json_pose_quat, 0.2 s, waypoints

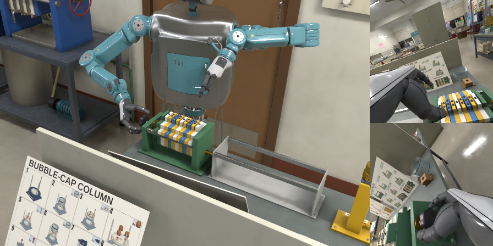R 487 -91 104, 24 97 0, 71 -18 -68, 60, tips 15 9 125, 21 84 126, 4 85 126. L 504 154 289, 17 -37 -91, -98 -4 -17, 42, tips 15 -8 124, 15 -85 126, 6 -43 74. Base. Camera 1773 428 961, -82 -22 -53, -27 96 2
{"right": {"position": [0.487, -0.091, 0.104], "rotation": [0.610, -0.678, -0.199, -0.358], "gripper": 0.060, "thumb": [0.015, 0.009, 0.125], "index": [0.021, 0.084, 0.126], "middle": [0.004, 0.085, 0.126]}, "left": {"position": [0.504, 0.154, 0.289], "rotation": [0.073, 0.693, -0.689, 0.198], "gripper": 0.042, "thumb": [0.015, -0.008, 0.124], "index": [0.015, -0.085, 0.126], "middle": [0.006, -0.043, 0.074]}, "base": [0.000, 0.000, 0.000]}

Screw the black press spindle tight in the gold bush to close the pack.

{"right": {"position": [0.488, -0.092, 0.104], "rotation": [0.496, -0.609, -0.358, -0.505], "index": [0.021, 0.085, 0.126]}, "left": {"position": [0.504, 0.155, 0.288], "rotation": [0.072, 0.694, -0.689, 0.198], "thumb": [0.016, -0.007, 0.124], "middle": [0.006, -0.044, 0.073]}}
